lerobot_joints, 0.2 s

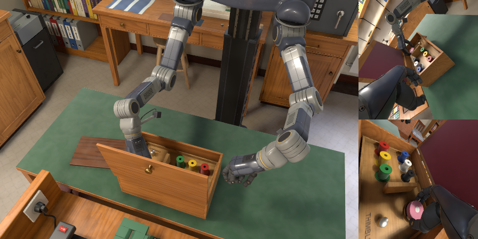R joints 2 57 -4 47 28 -75 -51, 690 -134 105, 8 -7 -99, 65 76 0, 45, tips 15 14 124, 24 74 125, 6 75 125, -10 43 56, -22 42 51. L joints 24 74 -41 41 76 -90 -85, 656 205 187, 20 1 -98, -5 100 0, 30, tips 15 -24 124, 24 -70 126, 6 -69 125, -10 -40 66, -22 -39 60. Torso joints 582. Base. Camera 1179 239 1040, -61 -28 -75, -40 92 -2
{"right_j1.pos": 2.2, "right_j2.pos": 56.9, "right_j3.pos": -3.6, "right_j4.pos": 47.4, "right_j5.pos": 27.5, "right_j6.pos": -75.2, "right_j7.pos": -51.1, "right_grip.pos": 47, "right_thumb_x.pos": 14.8, "right_thumb_y.pos": 14.4, "right_thumb_z.pos": 124.2, "right_index_x.pos": 24.0, "right_index_y.pos": 74.4, "right_index_z.pos": 125.2, "right_middle_x.pos": 6.1, "right_middle_y.pos": 74.8, "right_middle_z.pos": 125.3, "right_ring_x.pos": -9.9, "right_ring_y.pos": 42.5, "right_ring_z.pos": 56.1, "right_little_x.pos": -21.8, "right_little_y.pos": 41.8, "right_little_z.pos": 51.2, "left_j1.pos": 24.2, "left_j2.pos": 73.6, "left_j3.pos": -40.7, "left_j4.pos": 40.6, "left_j5.pos": 76.0, "left_j6.pos": -89.8, "left_j7.pos": -84.6, "left_grip.pos": 31, "left_thumb_x.pos": 15.3, "left_thumb_y.pos": -24.3, "left_thumb_z.pos": 124.0, "left_index_x.pos": 24.0, "left_index_y.pos": -69.6, "left_index_z.pos": 125.8, "left_middle_x.pos": 6.0, "left_middle_y.pos": -69.4, "left_middle_z.pos": 125.4, "left_ring_x.pos": -9.7, "left_ring_y.pos": -40.1, "left_ring_z.pos": 65.9, "left_little_x.pos": -21.5, "left_little_y.pos": -39.3, "left_little_z.pos": 59.6, "t1.pos": 582.0, "forward.pos": 0.0, "left.pos": 0.0, "turn_left.pos": 0.0}

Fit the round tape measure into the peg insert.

{"right_j1.pos": 2.1, "right_j2.pos": 57.0, "right_j3.pos": -3.6, "right_j4.pos": 46.7, "right_j5.pos": 27.6, "right_j6.pos": -74.7, "right_j7.pos": -51.3, "right_grip.pos": 32, "right_thumb_x.pos": 16.1, "right_thumb_y.pos": 29.7, "right_thumb_z.pos": 122.3, "right_index_x.pos": 23.1, "right_index_y.pos": 67.8, "right_index_z.pos": 124.1, "right_middle_x.pos": 6.0, "right_middle_y.pos": 66.3, "right_middle_z.pos": 123.3, "right_ring_x.pos": -10.1, "right_ring_y.pos": 42.1, "right_ring_z.pos": 56.5, "right_little_x.pos": -21.4, "right_little_y.pos": 41.8, "right_little_z.pos": 51.2, "left_j1.pos": 24.1, "left_j2.pos": 73.6, "left_j3.pos": -40.7, "left_j4.pos": 40.6, "left_j5.pos": 76.0, "left_j6.pos": -89.8, "left_j7.pos": -84.6, "left_grip.pos": 31, "left_thumb_x.pos": 15.3, "left_thumb_y.pos": -24.4, "left_thumb_z.pos": 124.0, "left_index_x.pos": 24.0, "left_index_y.pos": -69.6, "left_index_z.pos": 125.8, "left_middle_x.pos": 5.8, "left_middle_y.pos": -68.8, "left_middle_z.pos": 125.1, "left_ring_x.pos": -9.8, "left_ring_y.pos": -40.1, "left_ring_z.pos": 66.0, "left_little_x.pos": -21.3, "left_little_y.pos": -39.3, "left_little_z.pos": 59.6, "t1.pos": 582.0, "forward.pos": 0.0, "left.pos": 0.0, "turn_left.pos": 0.0}
